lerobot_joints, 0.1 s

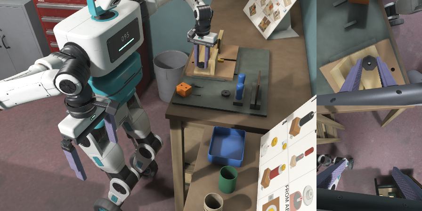R joints -4 105 27 105 -69 107 -158, 346 -448 1101, 0 0 -100, 0 -100 0, 128. L joints 100 83 -102 131 90 -88 136, 322 332 915, 0 -1 -100, -100 5 0, 38. Torso joints 354. Base. Camera 775 -795 1707, -41 64 -65, 87 48 -7
{"right_j1.pos": -4.5, "right_j2.pos": 105.1, "right_j3.pos": 26.9, "right_j4.pos": 104.7, "right_j5.pos": -68.9, "right_j6.pos": 106.7, "right_j7.pos": -158.0, "right_grip.pos": 100, "left_j1.pos": 100.1, "left_j2.pos": 82.7, "left_j3.pos": -101.6, "left_j4.pos": 131.5, "left_j5.pos": 90.1, "left_j6.pos": -87.6, "left_j7.pos": 135.9, "left_grip.pos": 30, "t1.pos": 354.2, "forward.pos": 0.0, "left.pos": 0.0, "turn_left.pos": 0.0}

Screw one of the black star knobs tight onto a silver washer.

{"right_j1.pos": -4.5, "right_j2.pos": 104.8, "right_j3.pos": 26.7, "right_j4.pos": 105.0, "right_j5.pos": -69.2, "right_j6.pos": 106.6, "right_j7.pos": -157.9, "right_grip.pos": 100, "left_j1.pos": 99.6, "left_j2.pos": 82.9, "left_j3.pos": -101.6, "left_j4.pos": 131.8, "left_j5.pos": 89.5, "left_j6.pos": -87.2, "left_j7.pos": 107.1, "left_grip.pos": 23, "t1.pos": 356.4, "forward.pos": -0.1, "left.pos": 0.0, "turn_left.pos": 0.0}
